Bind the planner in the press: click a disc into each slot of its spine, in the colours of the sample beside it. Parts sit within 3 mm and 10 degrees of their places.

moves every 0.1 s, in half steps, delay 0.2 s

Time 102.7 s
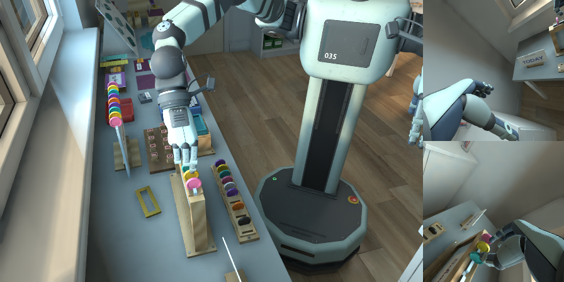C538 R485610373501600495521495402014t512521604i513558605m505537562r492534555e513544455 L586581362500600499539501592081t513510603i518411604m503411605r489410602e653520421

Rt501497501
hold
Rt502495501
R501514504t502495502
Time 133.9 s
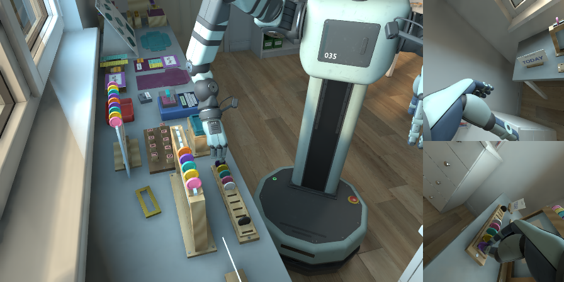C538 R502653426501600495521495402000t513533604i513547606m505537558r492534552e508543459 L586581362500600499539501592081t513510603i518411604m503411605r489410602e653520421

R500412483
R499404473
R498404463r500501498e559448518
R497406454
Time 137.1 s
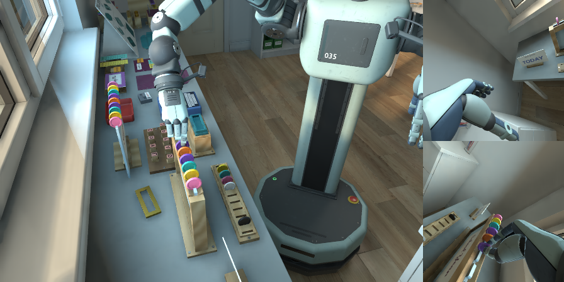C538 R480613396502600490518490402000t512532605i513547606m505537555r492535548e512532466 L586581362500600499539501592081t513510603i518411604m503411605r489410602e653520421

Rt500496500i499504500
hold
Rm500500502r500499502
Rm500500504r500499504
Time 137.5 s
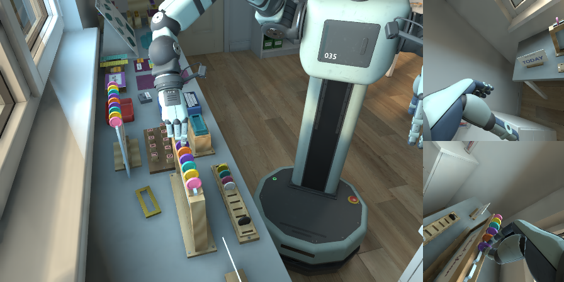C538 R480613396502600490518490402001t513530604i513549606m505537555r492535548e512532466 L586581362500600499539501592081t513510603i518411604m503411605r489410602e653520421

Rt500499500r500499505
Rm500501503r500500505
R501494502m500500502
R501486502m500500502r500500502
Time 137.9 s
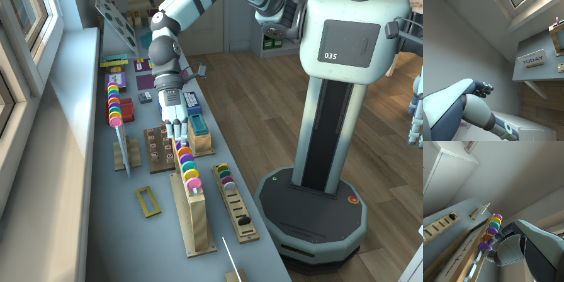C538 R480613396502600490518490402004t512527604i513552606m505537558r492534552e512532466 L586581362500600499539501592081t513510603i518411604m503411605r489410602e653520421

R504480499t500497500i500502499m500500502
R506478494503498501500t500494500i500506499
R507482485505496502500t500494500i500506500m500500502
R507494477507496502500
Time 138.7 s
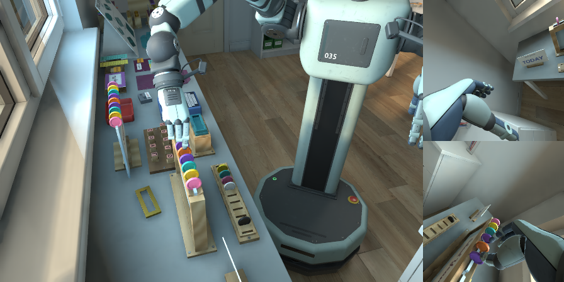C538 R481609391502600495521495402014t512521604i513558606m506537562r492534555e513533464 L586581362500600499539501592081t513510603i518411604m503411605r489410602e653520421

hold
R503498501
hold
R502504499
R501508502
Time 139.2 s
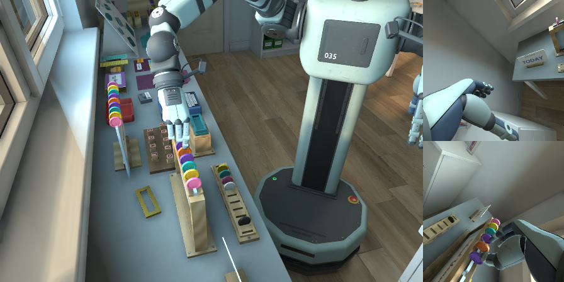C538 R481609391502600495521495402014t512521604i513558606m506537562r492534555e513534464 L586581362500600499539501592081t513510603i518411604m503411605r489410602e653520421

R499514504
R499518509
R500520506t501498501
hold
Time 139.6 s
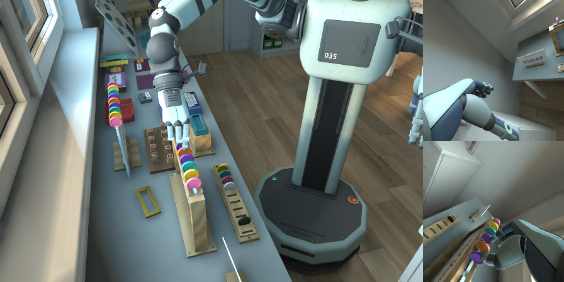C538 R481610391501600495521494402013t512522604i513558606m506537562r492534555e513534463 L586580362500600499539501592081t513510603i518411604m503411605r489410602e653520421

R499518503t502495502
Rt502495501
R501514504t502494501
R509492507
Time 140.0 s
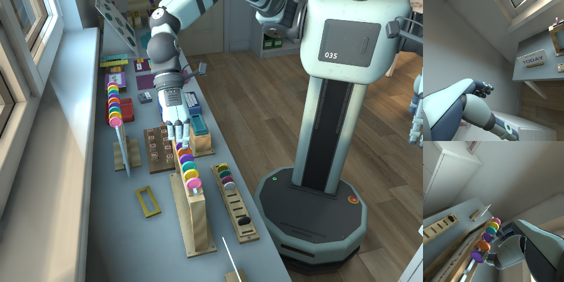C538 R481610392501600495521495402011t512524604i513558606m506537562r492534555e513534463 L586581362500600499539501592081t513510603i518411604m503411605r489410602e653520421

R522466514t501496501i500498500
R552454527498500501500t500499501i500494500
R582466542t499501500
R589508550i500494500
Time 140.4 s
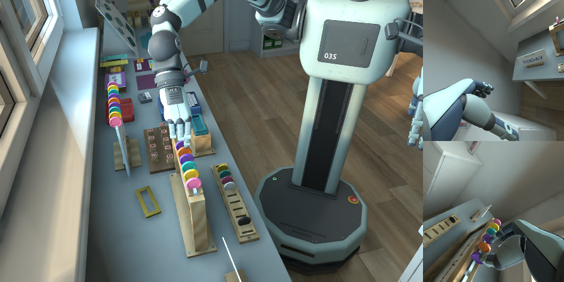C538 R482608392502600496521495402016t513519605i513558606m506537562r492534555e515531465 L585581361500600499539500592081t513510603i518411604m503411605r489410602e653520421

R575550552t500507499i500495499m500500499
R551582550t500503500i500498500m500499500
R529596547t500505500
R518604545t500504500m500500501
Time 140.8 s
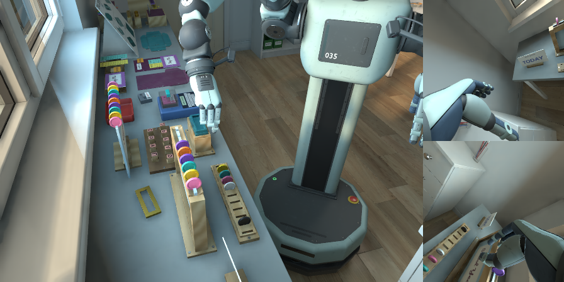C538 R499608402501600495521494402011t513521605i513551606m506537562r492534555e528522467 L586580362500600499539501592081t513510603i518411604m503411605r489410602e653520421

R514604540t500502499i500498499
R513606531t500506498i501494498m500500499r500500499
R510602524t500502500i500501500m499500500r500500501
R506582517i500502501e471560464
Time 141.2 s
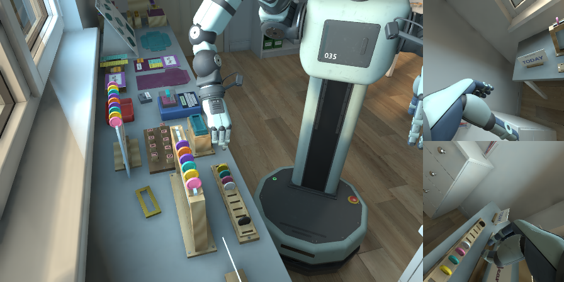C538 R504630411501600495521495402005t513526604i513550606m506536563r492534555e524528462 L586581362500600499539501592081t513510603i518411604m503411605r489410602e653520421

R503558508r500500501
R501530504
hold
hold
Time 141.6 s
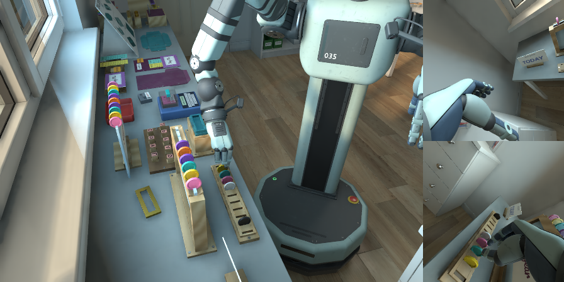C538 R505648414501600495521495402003t513528604i513550606m505537563r492534556e517540455 L586581362500600499539501592081t513510603i518411604m503411605r489410602e653520421

R503498501
hold
R500508500
R500516500
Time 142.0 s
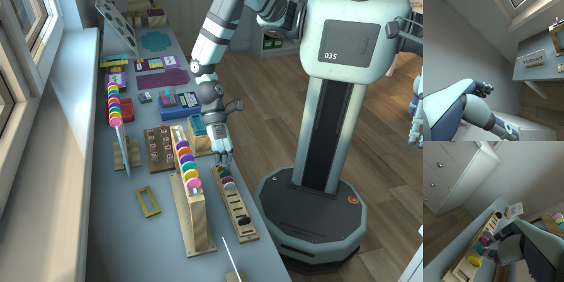C538 R505649414501600495521495402003t513528604i513550606m505537563r492534556e517541454 L586581362500600499539501592081t513510603i518411604m503411605r489410602e653520421

R500520500
R500520500t500502500i500497500m501500500
R501512502t500505500i501494500
R503504501
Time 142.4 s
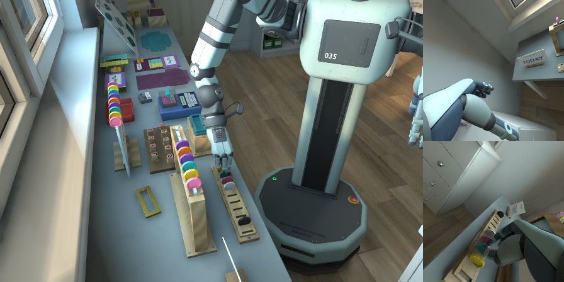C538 R505652414501600495521495402003t513528604i513550606m505537563r492534556e516543453 L586581362500600499539501592081t513510603i518411604m503411605r489410602e653520421

R503500501t500505500i501494499
Rt500501500
Rt501506498i501492497m500500498r500500498
Rt501507497i501491497m500500497
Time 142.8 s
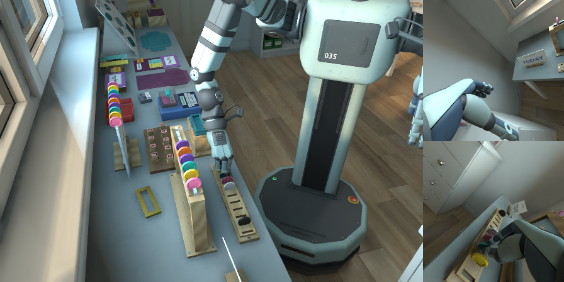C538 R505654414501600495521495402000t513531605i514546606m506537563r492534556e515545453 L586581362500600499539501592081t513510603i518411604m503411605r489410602e653520421

R501498502t501509497i501491497r500500497
R501482502m500500497
R501460502m500500497r500500498
R500430500r500500498
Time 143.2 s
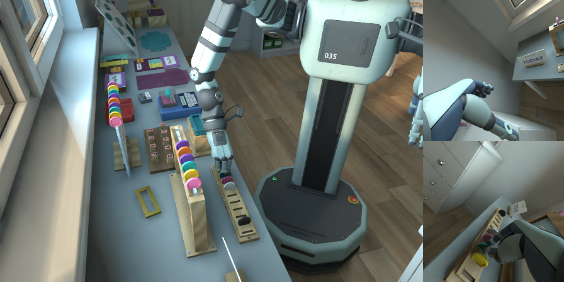C538 R505654414501600495521495402000t513531604i514545606m506537560r492534554e515545453 L586581362500600499539501592081t513510603i518411604m503411605r489410602e653520421

R497406497m500500497r500500498
R491394493
R488390489m500500498r500500498
R482388485
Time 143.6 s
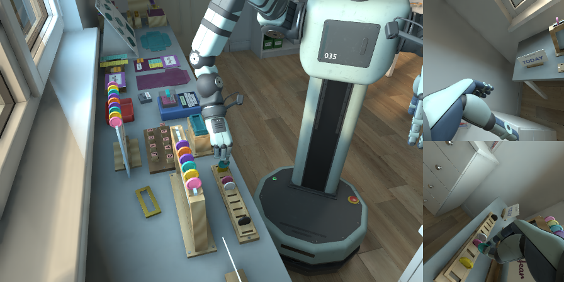C538 R505641413501600495521495402000t513532605i514545606m506537557r492534551e520534458 L586581362500600499539501592081t513510603i518411604m503411605r489410602e653520421

R476392481
R460402476m500501499r500501499
R443416471
R422450470
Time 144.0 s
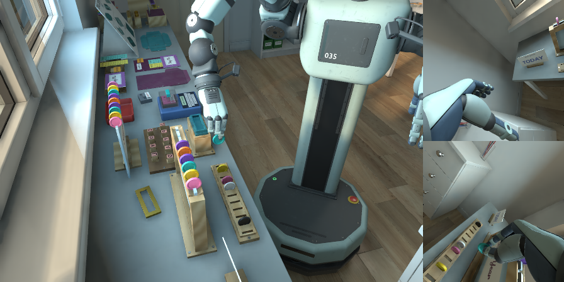C538 R501618410501600495521495402000t513532605i514545606m506537555r492534549e527523467 L586581362500600499539501592081t513510603i518411604m503411605r489410602e653520421

R410484472
R423512480
R449522488
R479514495
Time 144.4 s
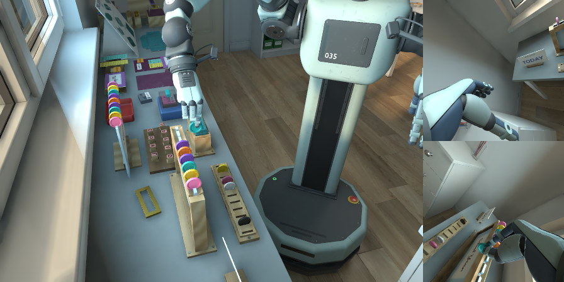C538 R485606404501600495521495402000t513532604i514545606m506538554r492535549e518525470 L586581362500600499539501592081t513510603i518411604m503411605r489410602e653520421

R497502499
hold
hold
R503500501498504501500
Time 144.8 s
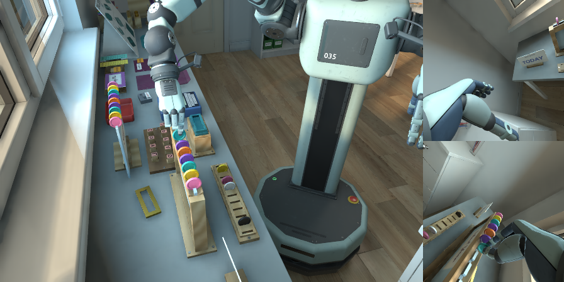C538 R478610402501600495521495402000t513532604i514545606m506538554r492535549e512530469 L585581362500600499539501592081t513510603i518411604m503411605r489410602e653520421

R504502501496508499500
R504506501
R504510501
R503512501
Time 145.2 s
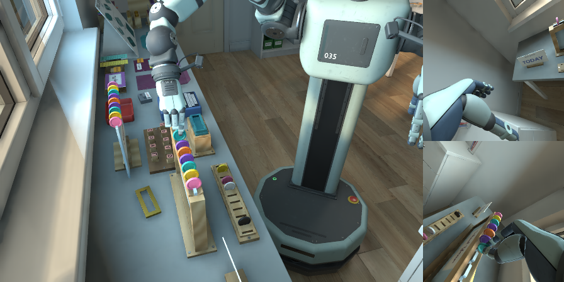C538 R478610402501600494518493402000t513532604i514545606m506538554r492535549e513529469 L585581362500600499539501592081t513510603i518411604m503411605r489410602e653520421

R503512501
hold
hold
hold
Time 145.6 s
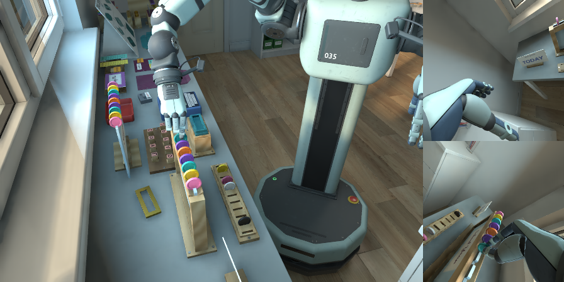C538 R478613401501600493518493402000t513532604i514545606m506538554r492535549e513530468 L586581362500600499539501592081t513510603i518411604m503411605r489410602e653520421

hold
Rt501506498i501494498
Rt500502499i500498499
Rt500499500i500501500
hold
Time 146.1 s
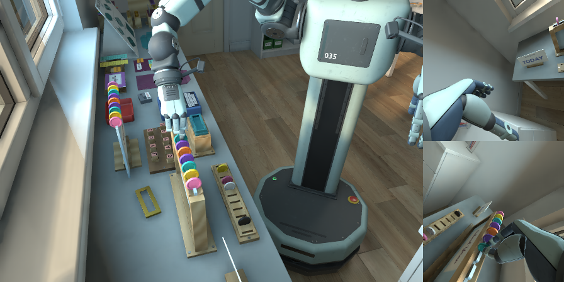C538 R479613401501600493518493402000t513531604i514545606m506538554r492535549e513530468 L586581362500600499539501592081t513510603i518411604m503411605r489410602e653520421

Rt500499500i500501500
Rt500499500
Rt500497500i499503500
Rt500495500i499507500m500499502r500499502
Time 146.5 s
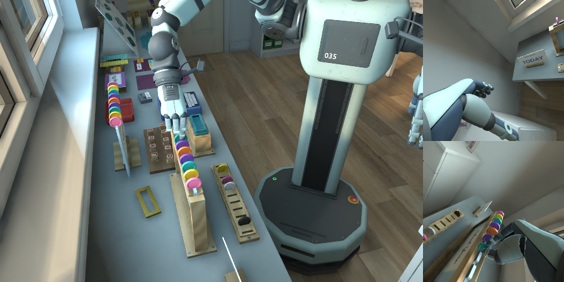C538 R479613401501600493518493402000t512530605i514546606m506538554r492535549e513530468 L586581362500600499539501592081t513510603i518411604m503411605r489410602e653520421

Ri499506500m500501503r500499504
Rt500498500m500499505r500499505
Rt500501500i500501500m500500503r500500504
Rr500500503
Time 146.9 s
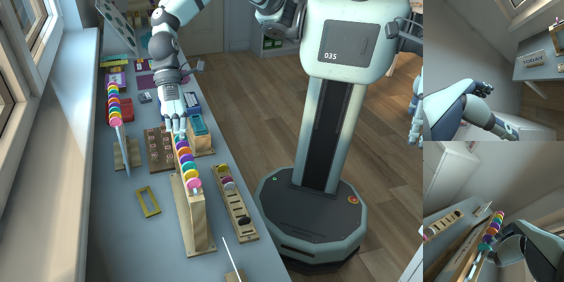C538 R479613401501600493518493402007t512525605i513552606m506538557r492534551e513530468 L586581362500600499539501592081t513510603i518411604m503411605r489410602e653520421

Rm500500502
R501490502
R501482502t500499500
R503478497t500496500i500504499m499500502
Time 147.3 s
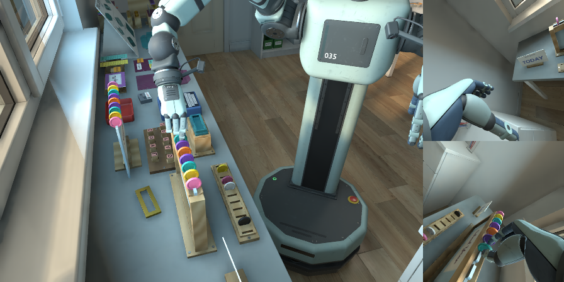C538 R479613401501600493518493402006t512527605i513552606m506537560r492534555e513530468 L586581362500600499539501592081t513510603i518411604m503411605r489410602e653520421

R506480492503498501500t500494500i500506499
R507490483503496501500
R507500478503494501500
R506502485
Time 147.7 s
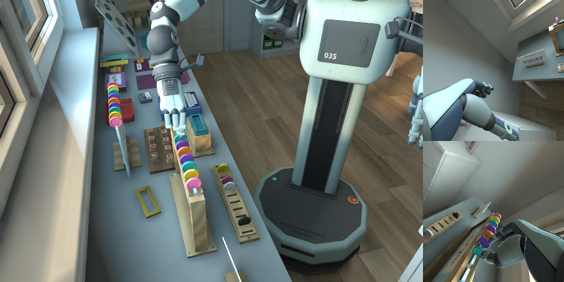C538 R479609400501600494519494402011t512523605i513556605m505537562r492534555e513529469 L586581362500600499539501592081t513510603i518411604m503411605r489410602e653520421

hold
hold
hold
hold
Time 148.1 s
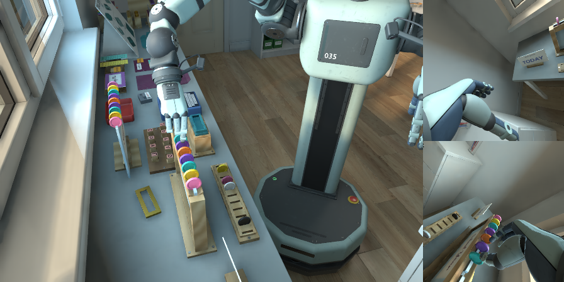C538 R479609397501600495521495402014t512521605i513558605m505537562r492534555e513531467 L586581362500600499539501592081t513510603i518411604m503411605r489410602e653520421

R500504500
R500510500
R499514504
R499518509
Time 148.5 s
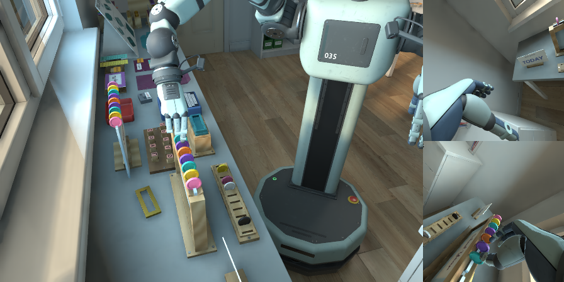C538 R479610397501600495521495402014t512521605i513558605m505537562r492534555e513531467 L586581362500600499539501592081t513510603i518411604m503411605r489410602e653520421

R498520507
Rt501497501
hold
R499518503501500497500t502495501
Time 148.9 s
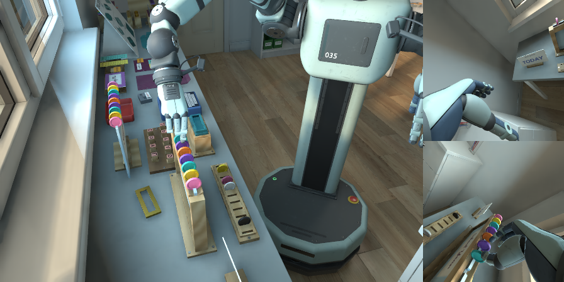C538 R479610398500600494521494402011t512524604i513558605m505537562r492534555e513531466 L586580362500600499539501592081t513510603i518411604m503411605r489410602e653520421

Rt502494501
hold
R501512504t502493502
R509490507
R521466512t501494502
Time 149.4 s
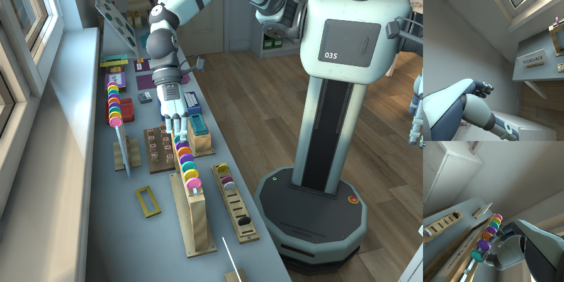C538 R479610398500600495521495402012t512523603i513558605m505537562r492534555e513532466 L586581362500600499539501592081t513510603i518411604m503411605r489410602e653520421

R553454524t500498500i500497500
R584466541t499501499
R589506550i500497500
R575548552i499496501e547482490
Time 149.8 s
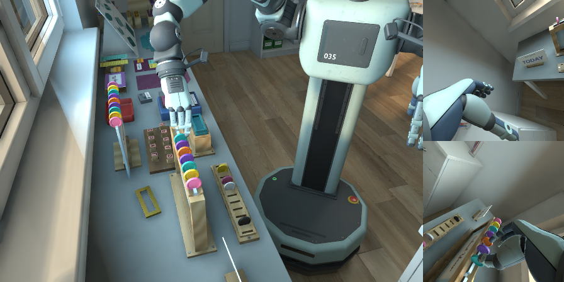C538 R484605400501600495521495402018t514517605i513558605m505537562r492534555e518526469 L585581362500600499539500592081t513510603i518411604m503411605r489410602e653520421

R549580549i500497500
R528598545i500495500
R519604542t500504500i501496499
R514604540t500508499i501494498m500500498r500500498
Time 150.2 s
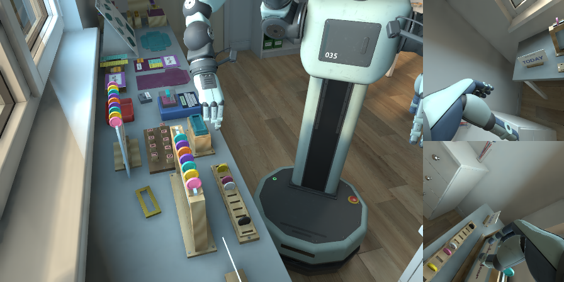C538 R500613410501600495521495402014t513519604i513554606m505537562r492534555e528521469 L586580362500600499539501592081t513510603i518411604m503411605r489410602e653520421

R511604532t500502500i500499500m500499500r500500501
R510600524t500503501m500500501r500500501
R507582514t500503501
R503558508
